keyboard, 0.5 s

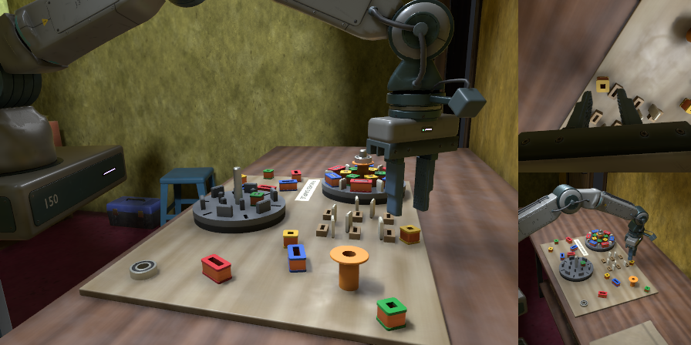R 199 178 486, -1 100 1, -94 -1 -34, 35. Camera 1042, -1 25 97, 100 5 0

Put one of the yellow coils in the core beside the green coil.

> d3 f8 s2 e1
